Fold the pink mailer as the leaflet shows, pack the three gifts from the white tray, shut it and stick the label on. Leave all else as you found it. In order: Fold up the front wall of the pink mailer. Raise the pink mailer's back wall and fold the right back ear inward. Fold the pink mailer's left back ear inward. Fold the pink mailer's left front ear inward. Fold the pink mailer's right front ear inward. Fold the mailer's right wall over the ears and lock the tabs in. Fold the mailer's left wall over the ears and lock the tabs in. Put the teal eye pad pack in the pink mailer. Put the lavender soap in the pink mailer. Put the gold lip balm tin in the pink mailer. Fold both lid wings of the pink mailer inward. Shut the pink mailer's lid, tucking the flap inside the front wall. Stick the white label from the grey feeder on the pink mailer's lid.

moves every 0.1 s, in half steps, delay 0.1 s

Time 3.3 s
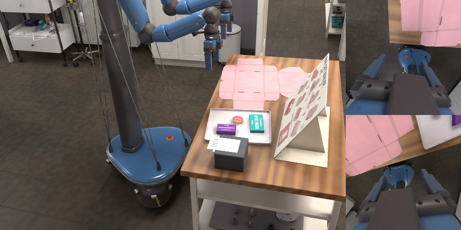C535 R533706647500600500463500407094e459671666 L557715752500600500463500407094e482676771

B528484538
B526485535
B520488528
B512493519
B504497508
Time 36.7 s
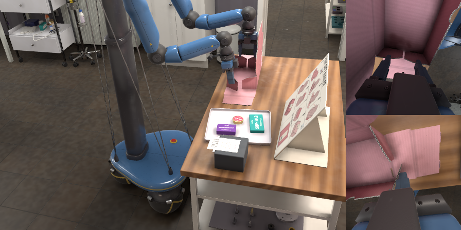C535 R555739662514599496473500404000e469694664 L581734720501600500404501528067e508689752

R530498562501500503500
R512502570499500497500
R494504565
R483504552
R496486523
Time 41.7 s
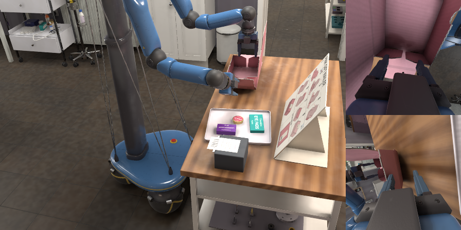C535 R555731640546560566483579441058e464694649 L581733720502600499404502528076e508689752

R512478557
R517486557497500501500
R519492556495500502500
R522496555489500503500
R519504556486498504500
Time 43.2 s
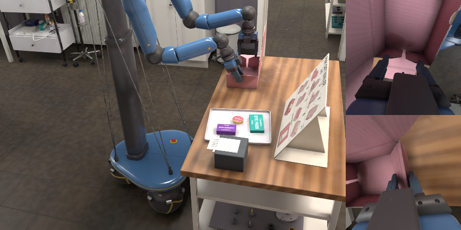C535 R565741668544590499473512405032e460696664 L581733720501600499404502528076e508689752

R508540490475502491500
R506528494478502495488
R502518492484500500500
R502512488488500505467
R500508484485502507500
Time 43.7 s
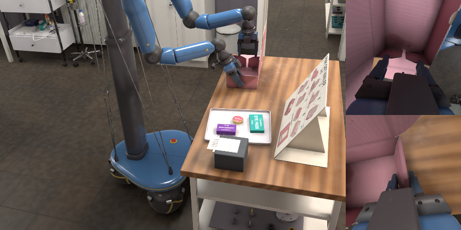C535 R566746667549586485473498404029e459697666 L581733720501600499404502528076e509688752

R500508484482502508500
R503506490485502507500
R504504493493502505500
R506506494508502502500
R504508493512502500500
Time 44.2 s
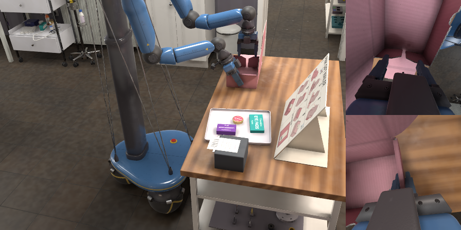C535 R566745666549586485473498404013e458697665 L580733720501600499404501528076e508688752

R504506493
hold
R504502493501502503500
hold
R504506493501502503508
R504514493
R504518493
R504524493
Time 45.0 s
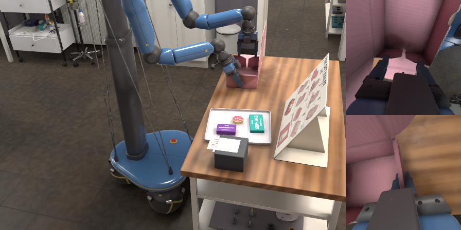C535 R566746666549586486473500404013e458697665 L580733720501600499404501528076e509688752

R504528493
R504532493501502503508
R502532492
R502528492
hold
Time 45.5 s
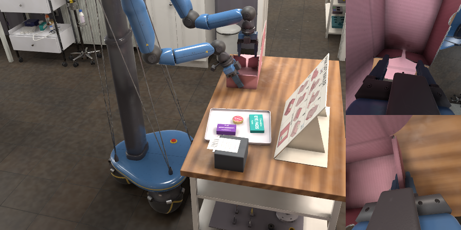C535 R566747666548587487473500404014e459697665 L580733720501600499404501528076e509688752

hold
R504520493500502500490 L499498506501492503490
R504514493 L499468515499478502460
L506462542484450500460
L507478575470422502460
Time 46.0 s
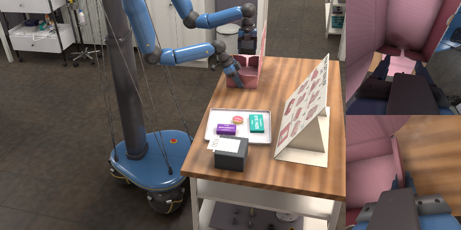C535 R566747666548587487473501404013e458697665 L580729723500600497401501515062e508689752

R500512496503500499500 L514496592460408510460
R500512496506500497500 L524506598456404522460
R500512496509500496500 L534518601458404532500
R498512495511500497500 L539528599460406540500
R498512495511500497500 L541540591462418541500
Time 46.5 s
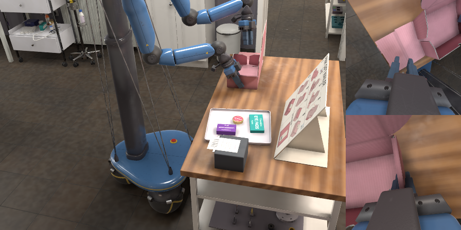C535 R566747665549587492473507404013e457697664 L587731752501590456436467431009e508690771

R500512496509500496500 L540550577465432538500
R500512496506500497500 L524562543474454531500
L509566505481472522500
L495546468491484509500
L488516448495492497520
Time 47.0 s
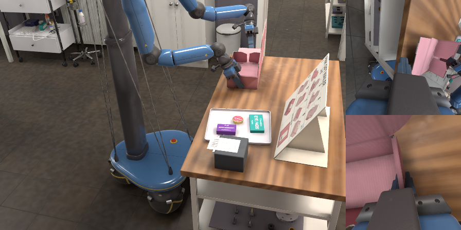C535 R566747665551586496473512404013e456697664 L592745760501577436479438424000e515686778

R499512497498500499500 L486492456488490489500
R499512497496500500500 L488474475479486488540
R500512500493500501500 L486462479472494501540
R502512501490502501500 L483454473474506511540
R502512501489502503500 L482456463481508510500
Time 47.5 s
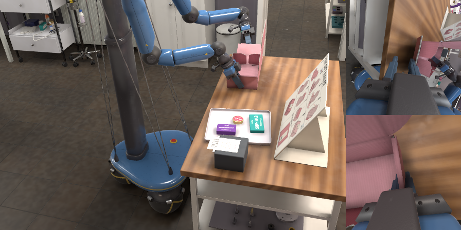C535 R566747665549587491474505404013e458697664 L588737752507564423482425436046e508690777

R501512498490504501500 L479460454488504505500
R501512498493504501500 L477466451
L478472449
L480480446
L485488444503500499500
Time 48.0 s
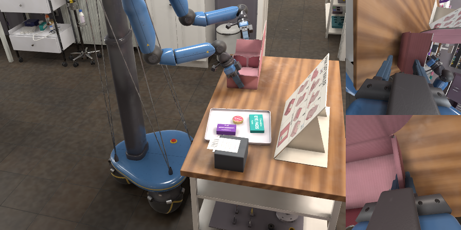C535 R566747665548587487474500404013e459697665 L582728738504560420483422440057e501693772

L488494443508500498500
L486498442511500497500
L487504445514500496500
L487514445518502496489
L488522448532502492500
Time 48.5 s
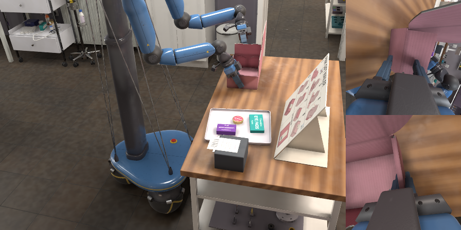C535 R566747665548587486473500404013e459697665 L578728724506568427481429432057e496695768

L487528452546500487475
L493530467556498481500
L504534484558496477500
L510542490542496473500
L519552494526496469500
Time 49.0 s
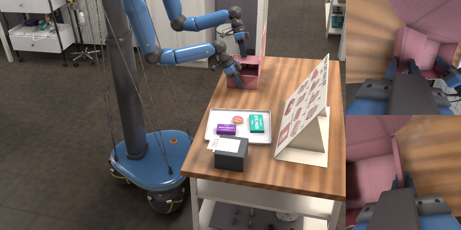C535 R566747664548587486473499404013e459697665 L577734717522591466474472408033e491696762

L521554500518496471500
L517552502515496476500
L513544505515498481500
L509536505514500483488
L506520506514500487500
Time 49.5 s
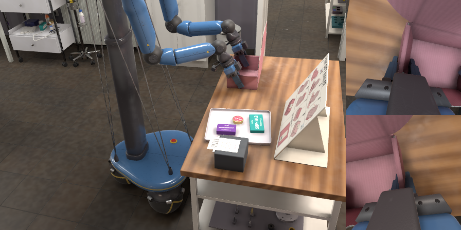C535 R566747665547587486472500404013e459697665 L581746717546587485472498404032e483697762

L503508506512500495468
L504504509514500496500
L503504506521498495500
L504500502518498496500
L504500502
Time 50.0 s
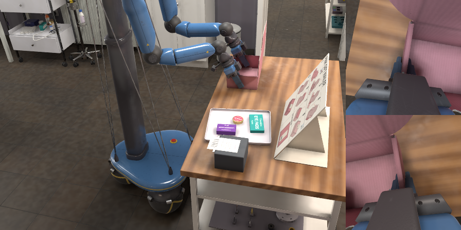C535 R566747665548587487473501404013e458697665 L581746719550586491472506404014e482697762

L502502501502498501500
L503504499489498503500
L503504499491498504500
hold
L503498499499500502500
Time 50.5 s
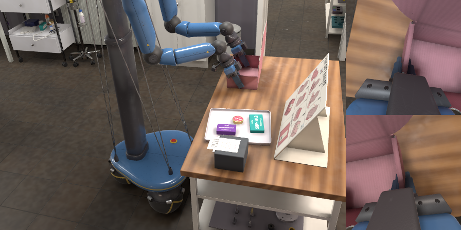C535 R566747665548587486473500404013e459697665 L581746719548586487473501404013e482697763

hold
L501500498499500502508
L501506498
L501512498
L501516498
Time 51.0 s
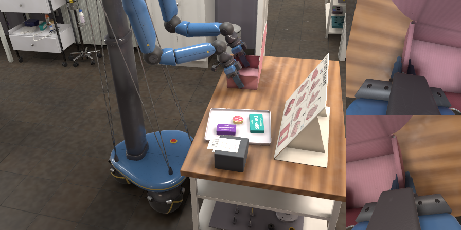C535 R566747665547587486472499404013e459697665 L581746719548586486473500404013e482697763

L501520498
L501526498
L500528500499500502508
L500528500
hold
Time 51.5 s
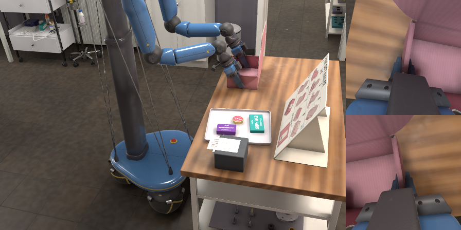C535 R566747665547587486472499404013e459696665 L581748719548587487473500404014e482697762

hold
R502506501501500498519 L503512499500500500518
R502502501501500498523 L503502499500500500522
R500500500 L503500499
hold
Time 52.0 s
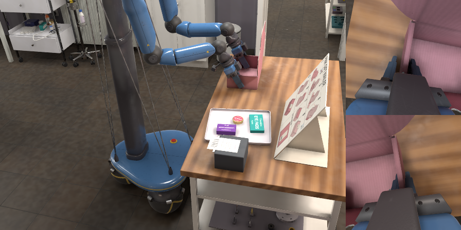C535 R566747665548587486472500404023e458697665 L581747719547587487472500404036e482697762

L499502502499500497500
hold
hold
R500498500 L499496502500500500500
R495468502502500508500 L494466503501500507500
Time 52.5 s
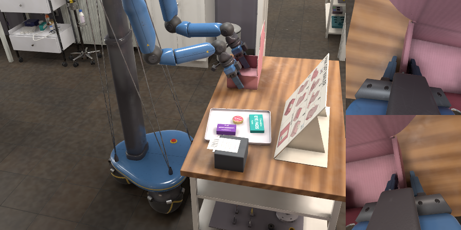C535 R566747665548587486472500404036e458697665 L581747719547587487472500404036e482697762

R487432502505500516500 L488434505504500514500
R481414501506500519500 L483416507505500521500
R478416495506500522500 L482416515505500523500
R473436469505500516500 L493434542505500516500
R476460436503506506540 L506460567
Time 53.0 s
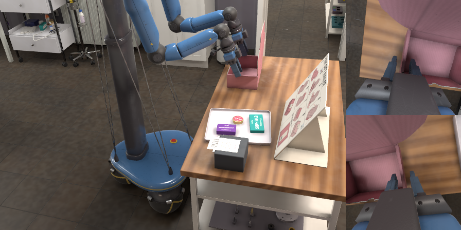C535 R561727662534594490473500404036e464695665 L578727724533594490472500404036e489696760

R492488402501532503500 L519478590
R512506379501558503500 L525488605
R523514371504570502500 L527494608
R525516370502572501500 L528496599
R525516368501574503500 L519496561
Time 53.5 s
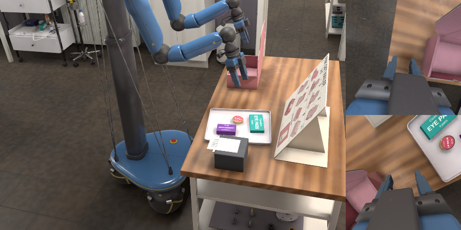C535 R562728634525595480434501425069e470694660 L584724748532594490472499404036e490696764

R525514368501574503500 L506498519
R523514367502574501500
R522514368502572501500
R521512379500564500500
R520510392500558500500
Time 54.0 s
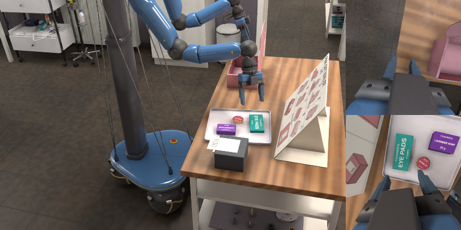C535 R568732598505596471401500485076e490683646 L585723753532594490472500404036e491696766

R516506420500546500500
R508500461500522500500
hold
hold
hold
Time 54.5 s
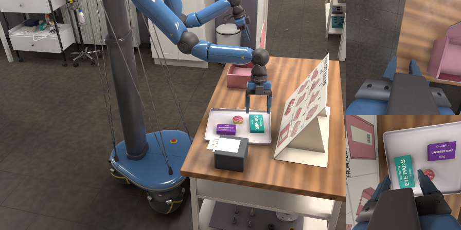C535 R571734584496596471401500511076e501672636 L585723753532594490472500404036e491696766

hold
hold
L498498499
R500498500 L497496501
hold
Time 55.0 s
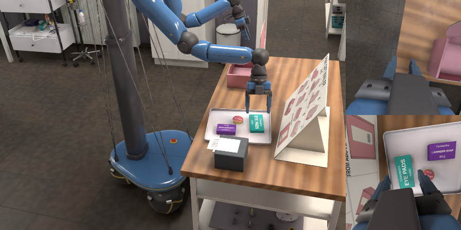C535 R571734584497596471401500511076e501672636 L585723753532594491472500404036e491696766

hold
hold
hold
R497528501500502500500
R496554503
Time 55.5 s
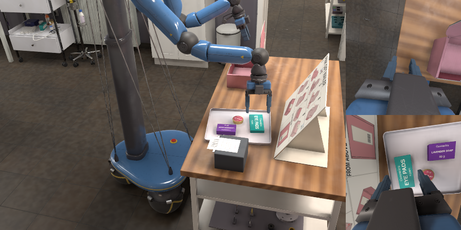C535 R571734584497596471401500511076e501672636 L585723754533594490472500404036e491696766

R496556503
R500546500
R500536500
R499524502501500498460
R499510502501500498460
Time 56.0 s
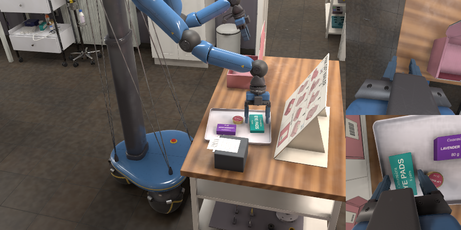C535 R570748584497596471401500512076e503669635 L585723753532594490472500404036e491696766

R500502500500500500460
R500500500500500500460
R500500500500500500460
R498500499500500500490
R498500499500500500490
R500500500500500500490
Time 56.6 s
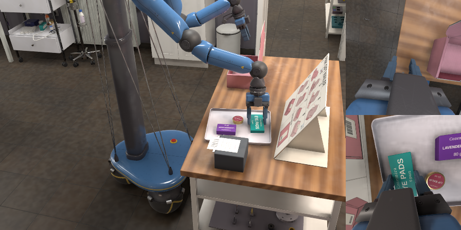C535 R570748584497596471401500512055e503669635 L585723754532594490472500404036e491696766

hold
hold
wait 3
R500478500
R501454503
R502430517500494500500
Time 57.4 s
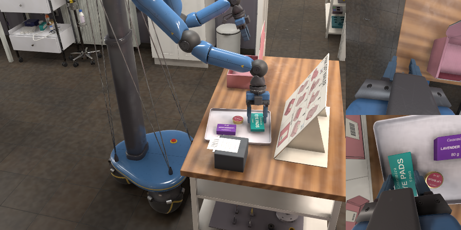C535 R571745584497596471401500512055e503670635 L585723753532594491472500404036e491696766

R504416534500486500500
R494434556499466502500
R482462579499446502500
R468478601500440500500
R459482617500438500500
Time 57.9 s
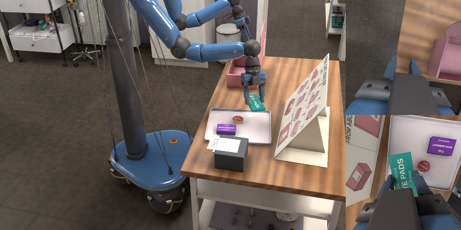C535 R568728603508596472403501474055e488684647 L585723754532594490472500404036e491696766

R453488627499436502500
R455490637501436503500
R465492638502438501500
R480496633500440500500
R500500625502446501500
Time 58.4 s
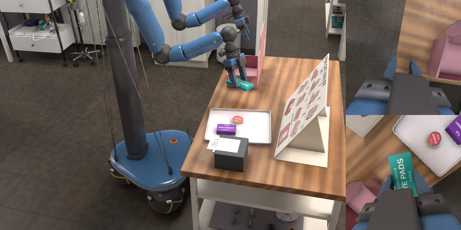C535 R558725640523595480434500424055e469694660 L585723754532594490472500404036e491696766

R518502617502454501500
R531502615502466501500 L500500500
R538500614500474500500
R540500615500476500500
R541502616502476501500
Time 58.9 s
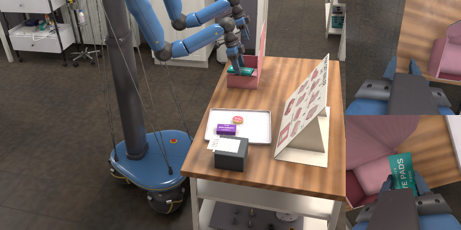C535 R566726671527596488462499408055e474693668 L585723753532594491472500404036e491696766

R541502616503480499500
R542502614501484498500
R543504613
R541504604
R524502564
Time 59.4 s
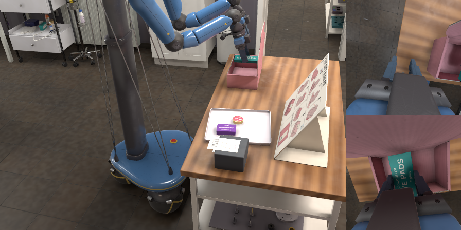C535 R577727703528596491473499404055e487685680 L585723754533594491472500404036e491696766

R509500521
hold
hold
hold
hold
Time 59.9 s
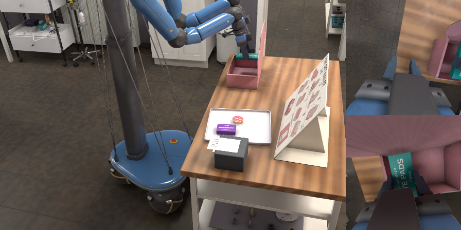C535 R578727705528596492473500404055e488684681 L585723753533594491472500404036e491696766

R504524500
R505550498
R504564497
R501570498
R500562500
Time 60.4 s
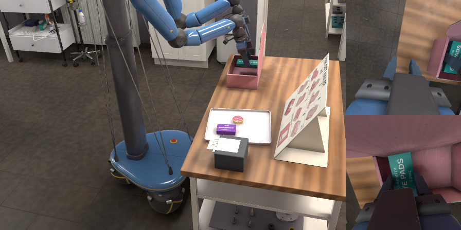C535 R580741705528596492473500404055e488684681 L585723754532594490472500404036e491696766

R500548500
R499530502
R499516502500498500510
R500506500500498500507
R498500499
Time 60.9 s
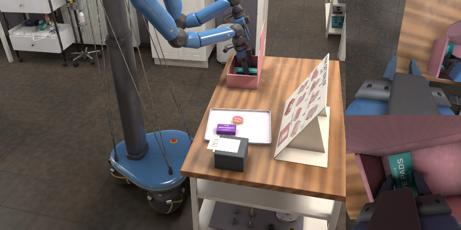C535 R580749705528596492474500404055e489684681 L585723754532594490472500404036e491696766

R498500499
hold
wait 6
R498498499
hold
hold
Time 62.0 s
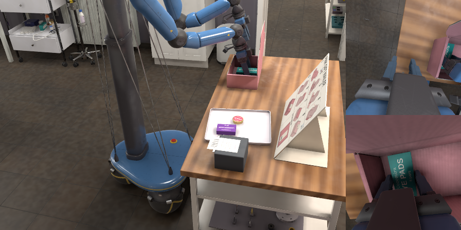C535 R579749705528596492474500404062e488684681 L585723754532594490472500404036e491696766

hold
R500482500
R500462500
R500440500
R498424499
R491426495
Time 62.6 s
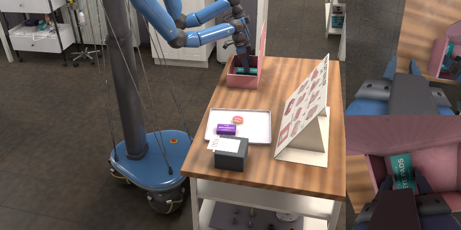C535 R579741705528596492474500404062e488684681 L585723754532594490472500404036e491696766

R485438482
R475458441
R467476402
R460490385
R457498383
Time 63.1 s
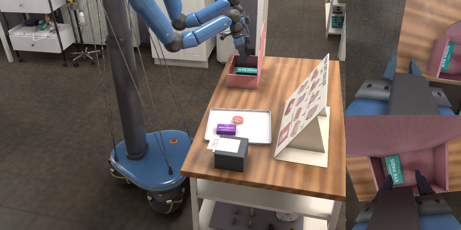C535 R573725690529596492474500404062e480690672 L585723754532594490472500404036e491696766

R453502385
R450500391
R453500390
R457502387499500502514
R460502385
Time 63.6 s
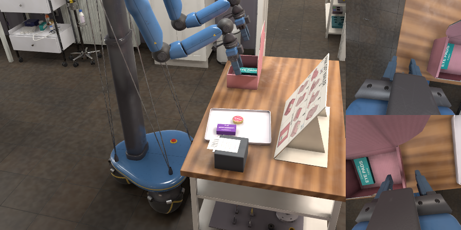C535 R560725658528596493474500403062e466695663 L585723754532594490472500404036e491696766

R466502383500498504500
R469504382501498507500
R470506383500498504500
R470510383500496504500
R470510383499496506500
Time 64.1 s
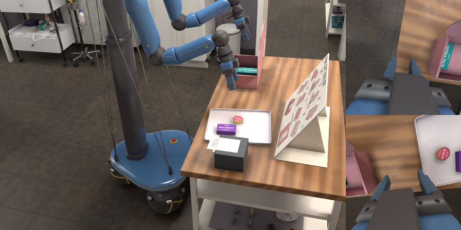C535 R551726629525597494476500403076e464695657 L585723754532594490472500404036e491696766

R470512383499498506500
R470514383502498505500
R473514383502496505500
R473516383499496506500
R473518383499496506500
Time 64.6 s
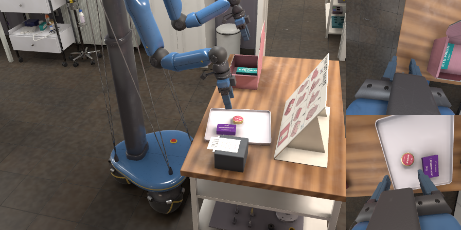C535 R542730593520598497480501402076e470691642 L585723754533594490472500404036e491696766

R475516391
R486508433499500502500
R495502479
hold
hold
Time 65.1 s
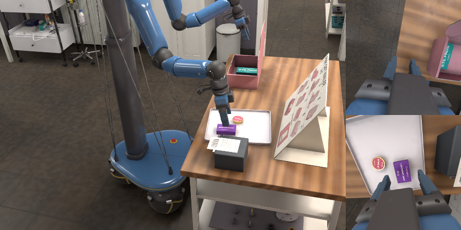C535 R537733574518598497481501402076e473688633 L585723753533594491472500404036e491696766

hold
hold
hold
hold
R502500501
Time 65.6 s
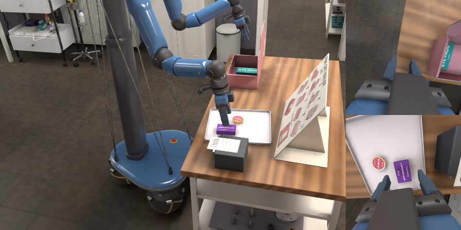C535 R537733574517598497481500402076e473688633 L585723753532594491472500404036e491696766

hold
hold
hold
R496530503
R494558506
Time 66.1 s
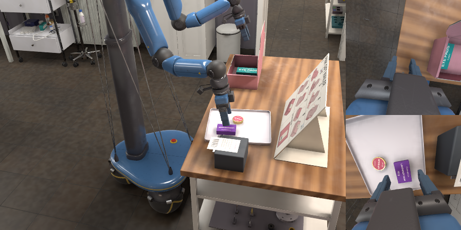C535 R538734574518598497481500402076e472688634 L585723754532594490472500404036e491696766

R497558505
R499546502
R500534500
R500524500500500500460
R500512500500500500460
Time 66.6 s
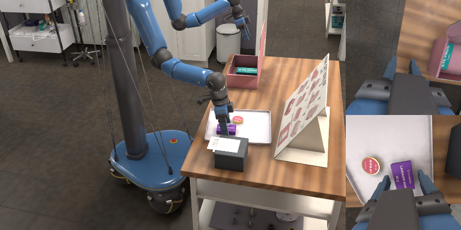C535 R537748575517598497481500402076e472688635 L585723754532594490472500404036e491696766

R499502502500500500460
R500498500
R500500500500500500460
R500500500500500500490
R500500500500500500490
